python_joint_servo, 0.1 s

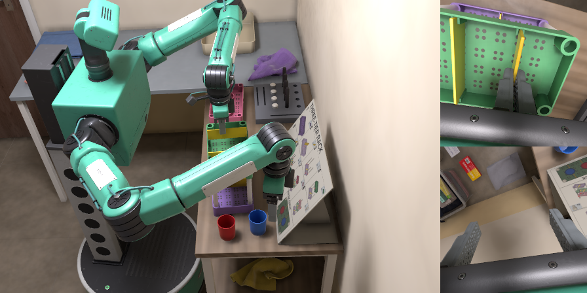R joints 114 52 -96 80 -78 105 -147, 636 -396 339, -1 0 -100, 6 100 0, 88. L joints 114 17 -96 111 111 -83 103, 440 -22 255, 1 0 -100, -19 98 0, 3. Torso joints 567. Base. Camera 677 -1195 1269, -15 72 -67, 99 15 -7
right.servo_j([1.985, 0.904, -1.677, 1.403, -1.356, 1.834, -2.567])
right.gripper.move(0.088)
left.servo_j([1.989, 0.300, -1.680, 1.944, 1.941, -1.444, 1.791])
left.gripper.move(0.003)
torso.move(0.567)
base.move(0.000, 0.000, 0.000)

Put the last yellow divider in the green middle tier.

left.servo_j([1.986, 0.298, -1.683, 1.945, 1.936, -1.441, 1.793])
left.gripper.move(0.000)
